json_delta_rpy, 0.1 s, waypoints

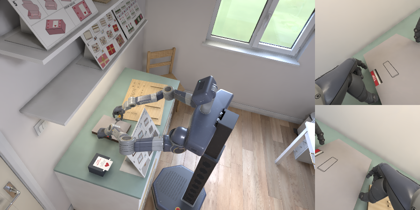R 704 31 43, -2 12 -99, 98 20 1, 31, tips 15 15 126, 16 78 127, 6 44 69, -10 40 61, -21 40 55. L 661 242 43, 3 -12 -99, -98 -20 -1, 58, tips 15 3 124, 15 -96 125, 6 -43 74, -10 -40 66, -21 -39 59. Base. Camera -104 936 1422, 31 -64 -70, -85 -52 9

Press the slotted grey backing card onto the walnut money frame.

{"right": {"position": {"x": 0.7, "y": -1.0, "z": 4.3}, "rotation": {"roll": 0.1, "pitch": 0.2, "yaw": -0.6}, "grip": 0.41, "thumb": {"thumb_x": 0.2, "thumb_y": -7.1, "thumb_z": 0.2}, "index": {"index_x": -0.3, "index_y": 7.7, "index_z": 0.2}, "middle": {"middle_x": 0.0, "middle_y": 0.0, "middle_z": -1.8}, "ring": {"ring_x": 0.0, "ring_y": 0.0, "ring_z": -1.9}, "little": {"little_x": 0.5, "little_y": 0.2, "little_z": -0.5}}, "left": {"position": {"x": 0.6, "y": 1.0, "z": 2.4}, "rotation": {"roll": 0.6, "pitch": 0.1, "yaw": 0.1}, "thumb": {"thumb_x": -0.4, "thumb_y": 0.4, "thumb_z": -0.2}, "index": {"index_x": -0.1, "index_y": -0.1, "index_z": 0.0}, "middle": {"middle_x": 0.0, "middle_y": -0.2, "middle_z": -0.2}, "ring": {"ring_x": -0.1, "ring_y": 0.5, "ring_z": -0.1}, "little": {"little_x": -0.2, "little_y": -0.2, "little_z": -0.6}}, "base": {"forward": 0.0, "left": -0.2, "turn_left": 0.0}}
